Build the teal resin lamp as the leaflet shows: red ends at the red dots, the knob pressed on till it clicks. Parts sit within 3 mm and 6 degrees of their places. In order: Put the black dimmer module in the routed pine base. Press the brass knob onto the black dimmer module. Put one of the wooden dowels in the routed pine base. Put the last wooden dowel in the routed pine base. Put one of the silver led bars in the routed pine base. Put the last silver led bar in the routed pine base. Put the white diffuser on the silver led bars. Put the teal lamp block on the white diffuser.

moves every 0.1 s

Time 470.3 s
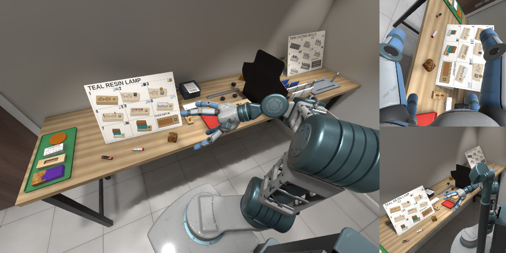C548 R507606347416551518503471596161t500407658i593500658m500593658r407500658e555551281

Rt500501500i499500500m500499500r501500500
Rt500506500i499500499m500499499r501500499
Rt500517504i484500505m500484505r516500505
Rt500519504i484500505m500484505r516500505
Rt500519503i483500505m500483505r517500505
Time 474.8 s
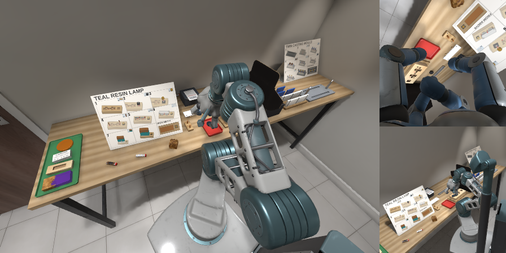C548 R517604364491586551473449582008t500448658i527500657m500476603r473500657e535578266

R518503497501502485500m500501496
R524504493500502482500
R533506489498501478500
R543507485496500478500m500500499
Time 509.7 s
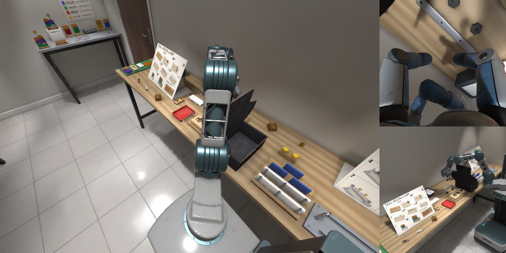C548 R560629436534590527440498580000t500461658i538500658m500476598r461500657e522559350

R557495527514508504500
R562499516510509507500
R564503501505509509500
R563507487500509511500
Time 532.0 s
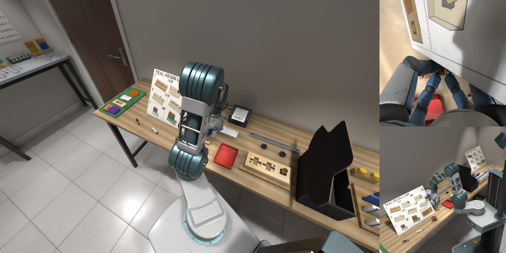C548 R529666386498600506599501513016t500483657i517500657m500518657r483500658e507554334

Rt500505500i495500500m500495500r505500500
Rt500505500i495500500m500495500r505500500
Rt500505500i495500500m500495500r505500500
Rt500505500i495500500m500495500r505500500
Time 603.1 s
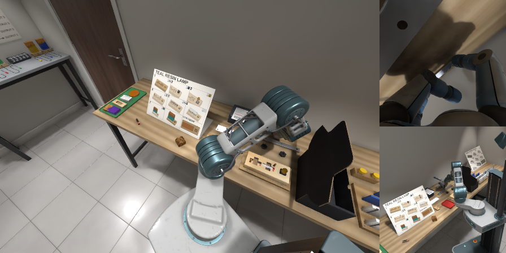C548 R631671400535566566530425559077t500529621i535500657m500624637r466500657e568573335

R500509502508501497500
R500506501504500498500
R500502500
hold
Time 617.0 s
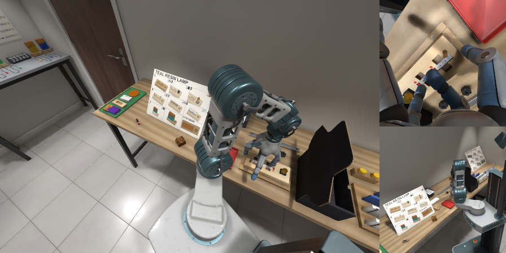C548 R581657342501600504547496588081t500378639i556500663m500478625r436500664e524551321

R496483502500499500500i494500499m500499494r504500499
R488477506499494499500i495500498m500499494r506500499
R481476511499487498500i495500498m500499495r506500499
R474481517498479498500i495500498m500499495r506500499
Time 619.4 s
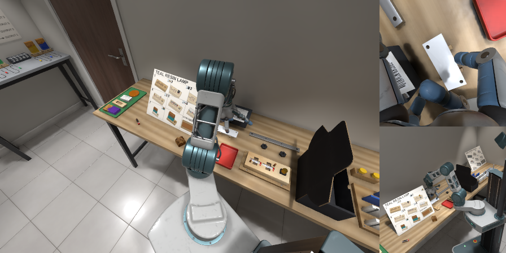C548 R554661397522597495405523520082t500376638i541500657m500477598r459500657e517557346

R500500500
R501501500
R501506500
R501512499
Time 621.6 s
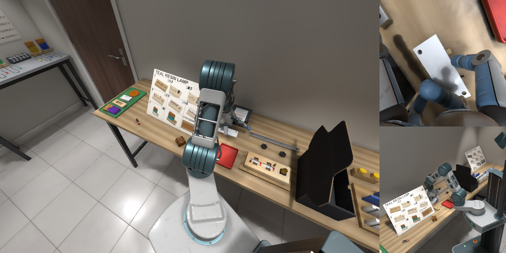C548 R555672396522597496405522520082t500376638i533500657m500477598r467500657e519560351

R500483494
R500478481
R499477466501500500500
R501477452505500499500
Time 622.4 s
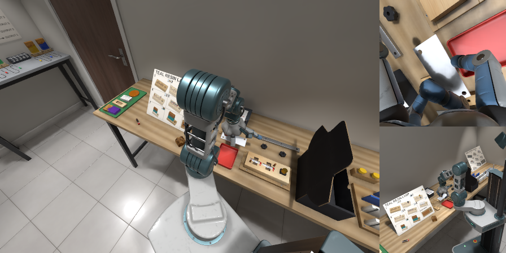C548 R558657369525596512405522523082t500376638i533500657m500477598r467500657e507551317

R507495479506500499500e472501489
R507494478507500498500e470500495
R515493469506500498500e475500499
R528492457505501499500e486501505
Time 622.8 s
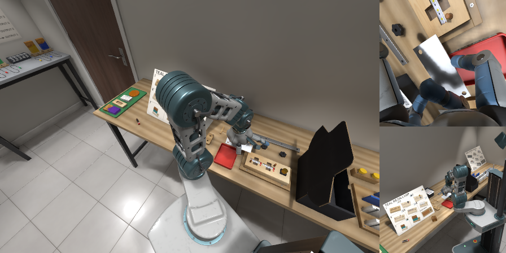C548 R563654358527594521405521524082t500376638i533500657m500477598r467500657e496551314

R540492455498503500500e507499511
R545494460488504502500
R543500469483504504500
R540505478482504504500
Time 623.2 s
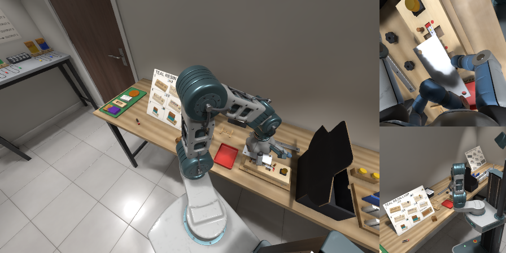C548 R579653343524597508406522525082t500376638i533500657m500477598r467500657e505551319

R529510486486503503500
R517513492492502501500
R508510495
hold
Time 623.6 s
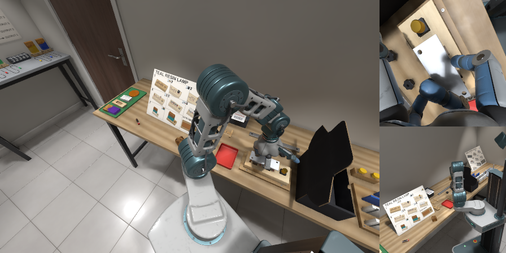C548 R588657338522598495406522525082t500376638i533500657m500477598r467500657e517552324

R500500500
hold
hold
R500501500500499500500
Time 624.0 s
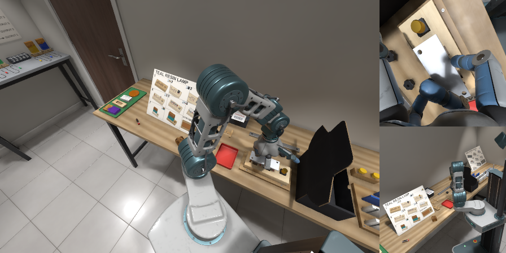C548 R588657339522597495406523525082t500376638i533500657m500477598r467500657e518552324

R500503500
R500505500
R500505500
R500505500
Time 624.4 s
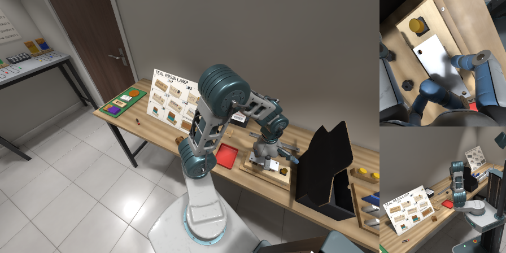C548 R588659339522597495406523524082t500376638i533500657m500477598r467500657e519552324

R500505500
R500504500
R499504500
R499505500
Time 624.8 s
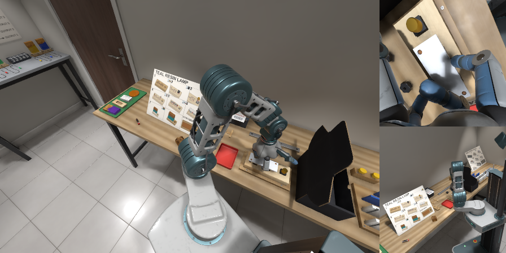C548 R588661339522597495406523524082t500376638i533500657m500477598r467500657e520553324

R500505500
R500503500
R500501500
hold
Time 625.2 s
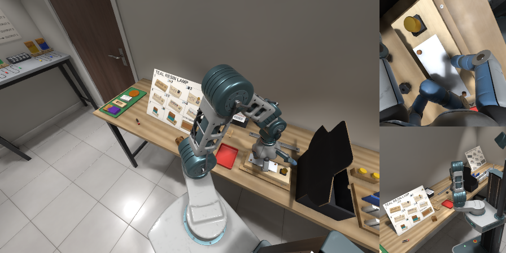C548 R588663339522597495406523524082t500376638i533500657m500477598r467500657e521553325

hold
Ri509500500r491500500
Rr493500499
Ri508500499r494500498
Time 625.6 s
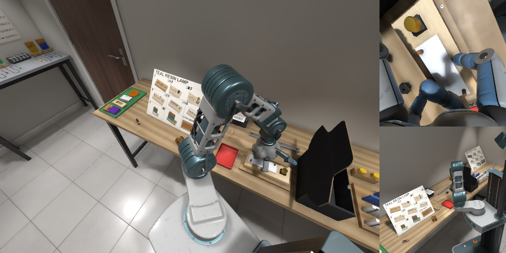C548 R588663339522597495406523524082t500376638i539500657m500477598r462500656e521553325

Ri506500500r493500500
Ri501500500r497500501
hold
Ri499500501r501500501
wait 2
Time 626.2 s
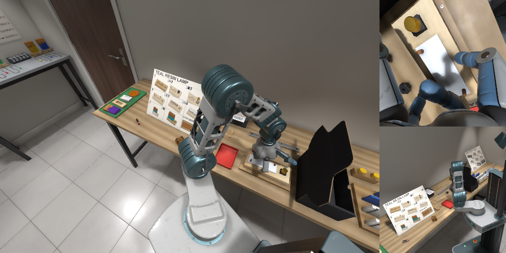C548 R588663339522597495406523524082t500376638i542500658m500477598r459500657e521553325

R500494500
R500487500
R500481500
R500479500
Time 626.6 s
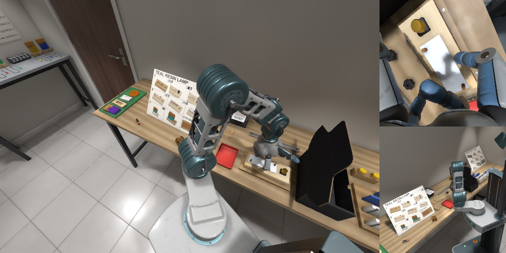C548 R588657339522597495406523524082t500376638i541500658m500477598r459500657e518552324

R500481500
R500486500
R500492500
hold
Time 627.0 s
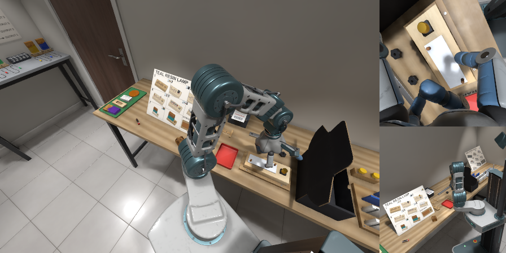C548 R588651339522597495406523524082t500376638i541500658m500477598r459500657e514552322

hold
hold
Rt500538519i563500494m500532544r437500495
Rt500543520i583500480m500570559r417500481
Rt500535514
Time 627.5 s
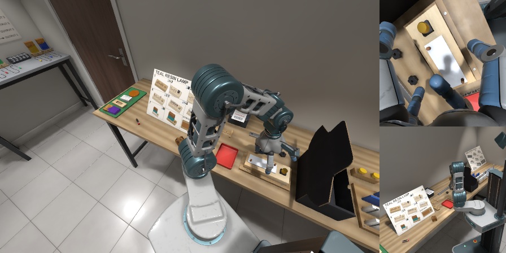C548 R588651339522597495406523524074t500405654i588500658m500499635r412500658e514552322

Rt500519503
Rt500513500
Rt500512500
Rt500512500i501500499
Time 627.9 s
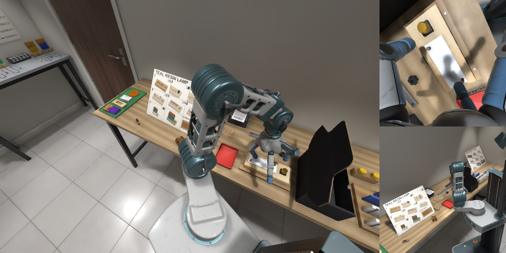C548 R588651339522597495406523524099t500427657i624500638m500545657r377500639e514552322

Rt500513500
Rt500512500
Rt500512500
Rt500512500
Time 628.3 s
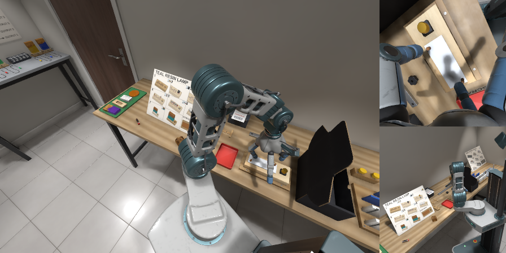C548 R588651339522597495406523524085t500443657i624500638m500546657r376500638e514552322

Rt500501500m500499500
Rt500506499i497500502m500488498r502500502
Rt500505500i501500500m500501500r499500499
Rt500505500m500503500
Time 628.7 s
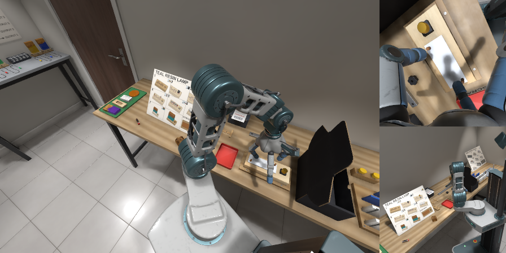C548 R588651339522597495406523524073t500449657i623500639m500541657r377500639e514552322

Rt500503501m500506501r499500499
hold
Rt500501500
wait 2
R499491502
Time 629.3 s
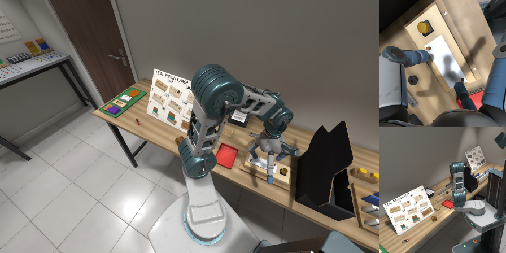C548 R588651339522597495406523524074t500454657i625500637m500546657r376500638e514552322

R498481505502501499500
R495474512509503497500
R491472519516506495500
R487471524521509494500
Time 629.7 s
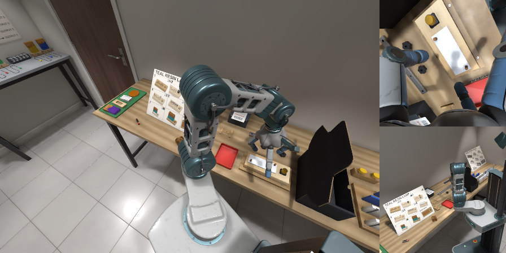C548 R586641344526596506408523531074t500454657i625500638m500546657r376500638e505551319

R484471528525510494500
R482472531526511497500
R479472533526511501500
R477471535523511505500
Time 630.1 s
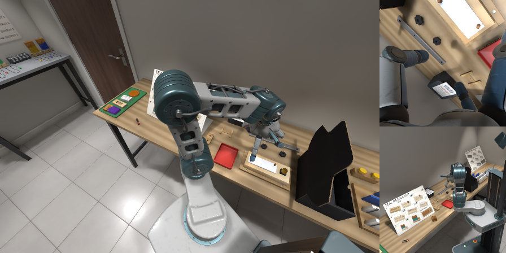C548 R578629358534587535416512553074t500454657i625500638m500546657r376500638e490552316

R475469536520511509500
R476469532515510511500
R479471527511508510500
R486475518506504507500
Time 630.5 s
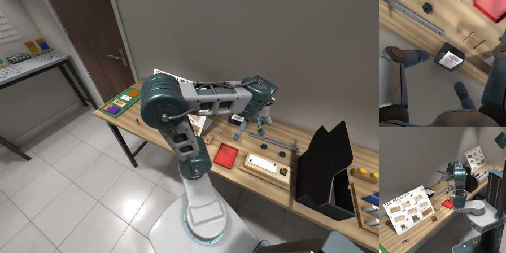C548 R568615371530582549426488566074t500454657i625500638m500546657r376500638e484553314

R492481511503501504500
R497490505
hold
hold
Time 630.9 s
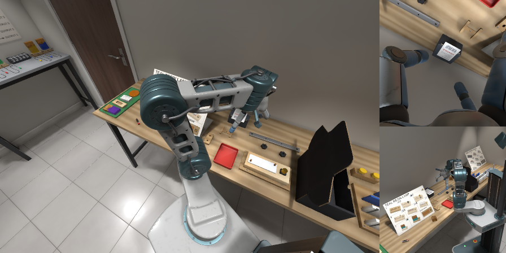C548 R565610374527582550427484566074t500454657i625500638m500546657r376500638e484553314

hold
B500500504
B500500514
B500500530
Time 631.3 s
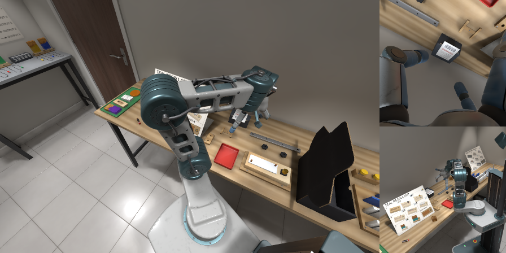C548 R565610374527582551427484566074t500454657i625500638m500546657r376500638e484553314

R499499500 B500500544
B500500556
R499500500 B500500564
B500500569
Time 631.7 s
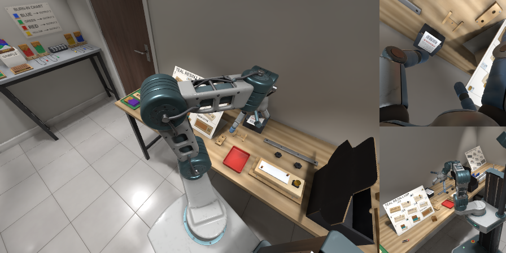C548 R565610374527582551427484566074t500454657i625500638m500546657r376500638e483553313

B500500569
B500500567
B500500561
B500500552
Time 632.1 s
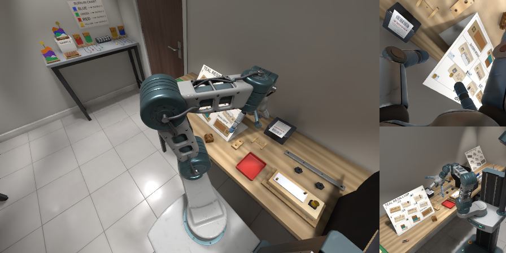C548 R565610374527582551427484566074t500454657i625500638m500546657r376500638e484553314

B500500540
B500500526
B501500511
R501500500 B505500501
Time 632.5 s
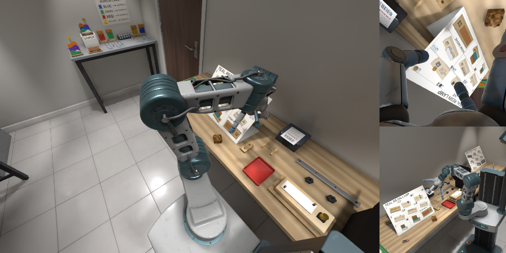C548 R565610374527582551427484566074t500454657i625500638m500546657r376500638e484553314

B514500499
R500500501 B525500500
B535500502
B544500503
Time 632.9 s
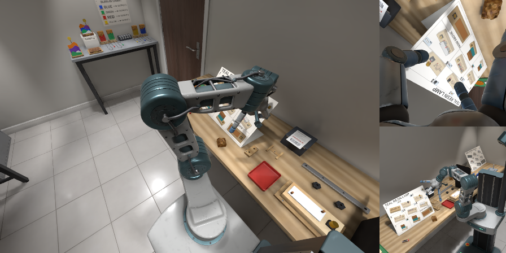C548 R565610374527582551427483566074t500454657i625500638m500546657r376500638e483553316

B552500504
B558500504
B562500504
B565500504
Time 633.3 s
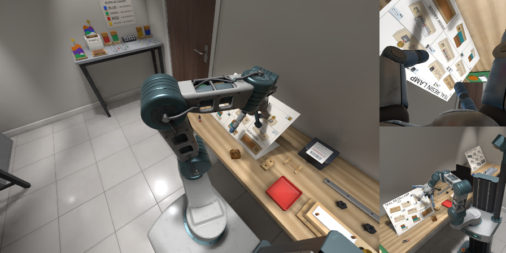C548 R565610374527582551427484566074t500454657i625500638m500546657r376500638e482553317

B565500504
B564500504
B560500504
B555500503
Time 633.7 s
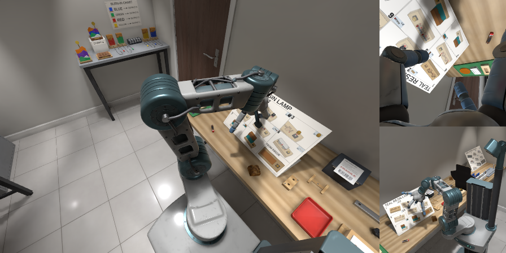C548 R565610374527582550427484566074t500454657i625500638m500546657r376500638e485553314

B548500503
B540500502
B530500502
B520500501
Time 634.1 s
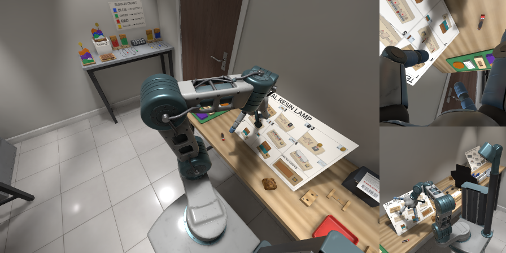C548 R566610374527582550427484566074t500454657i625500638m500546657r376500638e484553314

B509500500
B502500495
B500500485
B501500472
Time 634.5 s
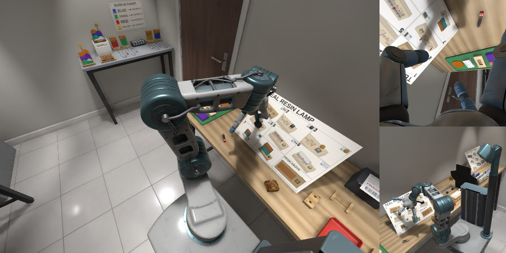C548 R565610374527582551427484566074t500454657i625500638m500546657r376500638e484553314

R500500500500501500500 B503500460
R501500500 B504500451
B504500443
R501500500 B504500436
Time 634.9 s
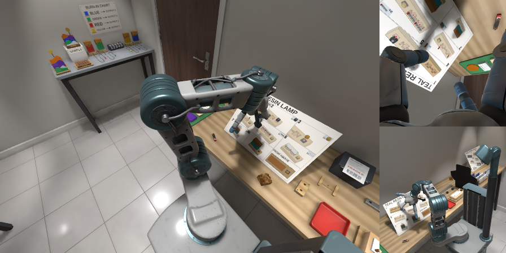C548 R566610374528582550427484567074t500454657i625500638m500546657r376500638e484553314

B505500430
B505500427
B506500425
B506500424
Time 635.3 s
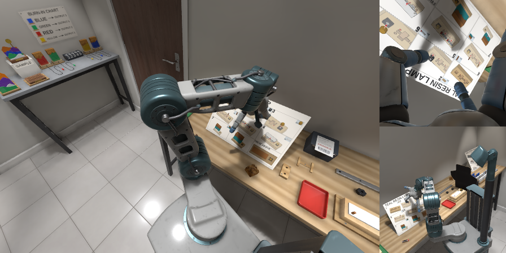C548 R566610374528582550427484567074t500454657i625500638m500546657r376500638e484553314

R500500500 B505500425
B505500429
B505500435
B505500442
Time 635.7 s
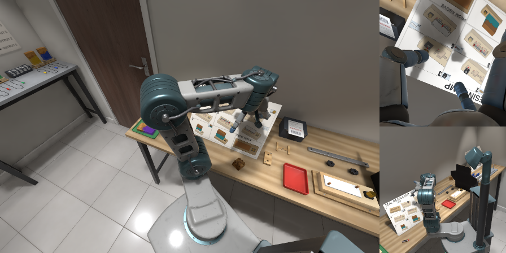C548 R566610374528582550427484567074t500454657i625500638m500546657r376500638e484553314

B504500451
B503500460
R499500500 B502500471
B501500483
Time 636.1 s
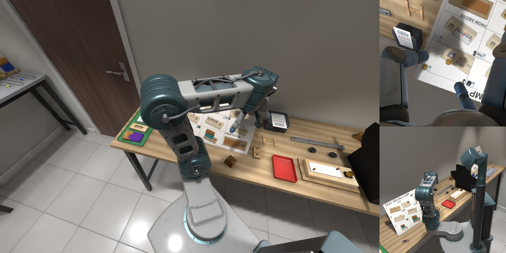C548 R566610374528582550427484567074t500454657i625500638m500546657r376500638e484553314

hold
R499500500
hold
hold
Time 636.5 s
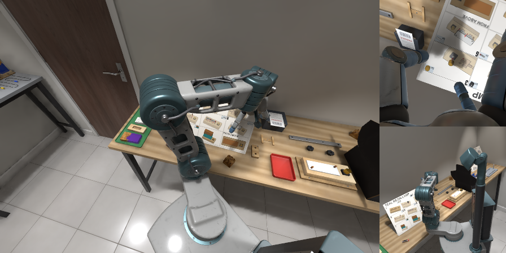C548 R565610374528582550427484567074t500454657i625500638m500546657r376500638e484553314

hold
R500498500
R500491500
R499481502
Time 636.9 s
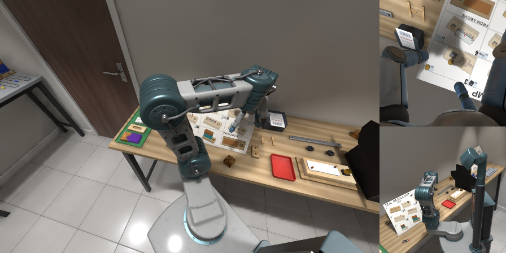C548 R565609374528582550427484567074t500454657i625500638m500546657r376500638e484553314

R496470507501501502500
R492463514502503504500
R486463524503506508500
R480468534505509512500
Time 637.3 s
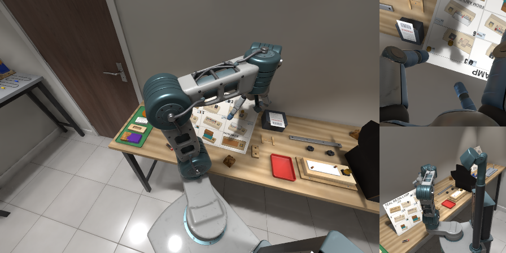C548 R562594380525582551432478570074t500454657i625500638m500546657r376500638e488552313

R476477542505512515500
R474486546504514517500
R473496548502515517500
R472503549499516517500
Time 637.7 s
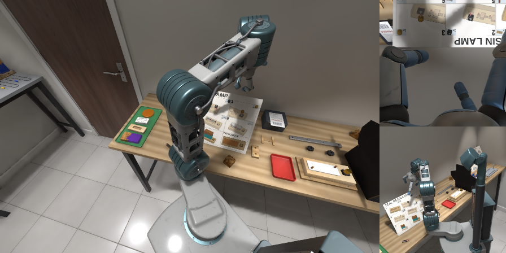C548 R550587399516585550456461581074t500454657i625500638m500546657r376500638e497551316

R472508548495517516500
R475511546492516514500
R480513537492513511500
R485512528493510508500
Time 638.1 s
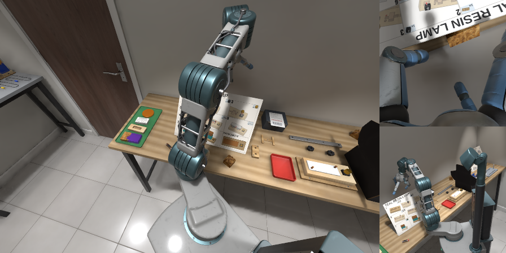C548 R539592417508593537484465592074t500454657i625500638m500546657r376500638e508553332

R487511523493508506500
R488512522493508505500
R489515523492509505500
R489516523492509505500
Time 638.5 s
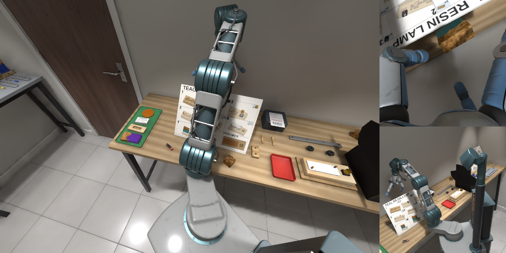C548 R534597427505597524500476597074t500454657i625500638m500546657r376500638e518557345

R489517522491508505500
R487520521491507504500
R485523520492506503500
R486525520493506502500
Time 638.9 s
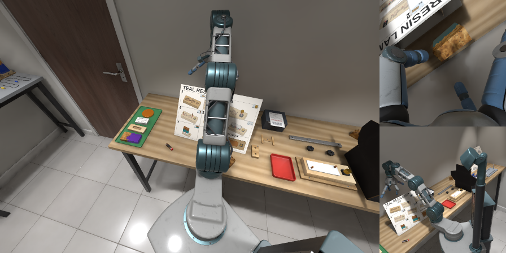C548 R529606435502599510513490599074t500454657i625500638m500546657r376500638e523566361

R489526519493506502500
R491532517494505501500
R491538514495504501500
R494532509
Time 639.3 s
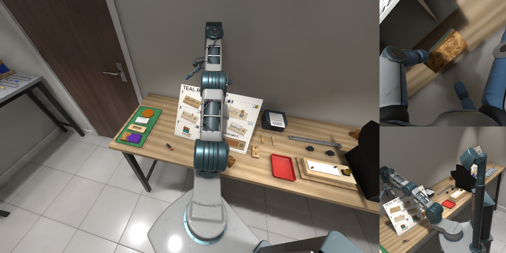C548 R524620442500600500521500598074t500454657i625500638m500546657r376500638e520580374

R498523504
R500512500
hold
hold
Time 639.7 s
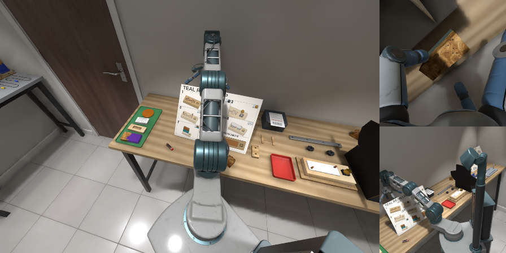C548 R524626443500600500521500598074t500454657i625500638m500546657r376500638e520578373

hold
hold
R500500501
R500499501
hold
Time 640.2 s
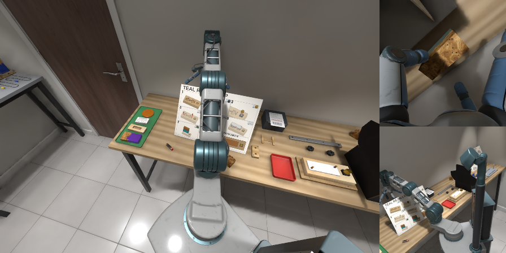C548 R524626443500600500521500598074t500454657i625500638m500546657r376500638e520578373

hold
hold
R500508500
R500516500
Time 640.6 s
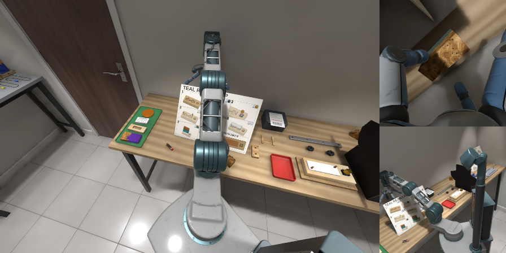C548 R524628443500600500521500598074t500454657i625500638m500546657r376500638e520578373

R500521500e505494495
R500524499e501494497
R501526499500500500500
R498525500
